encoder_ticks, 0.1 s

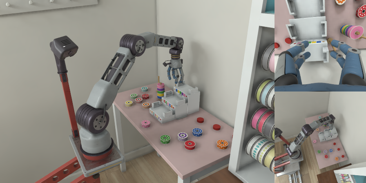R joints -19 41 66 0 73 -69, 942 217 217, 0 0 -100, 5 100 0, 60, tips 18 -38 146, 18 38 146, -18 38 146, -18 -38 146. Torso joints 366. Base. Camera 84 -997 856, 38 81 -44, 89 -45 -6
1837,2515,2798,2050,2878,1266,60,18,-38,146,18,38,146,-18,38,146,-18,-38,146,366,0,0,2048

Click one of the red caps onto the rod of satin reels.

1890,2502,2817,2046,2876,1249,60,18,-39,146,18,38,146,-18,39,146,-18,-38,146,366,0,0,2048
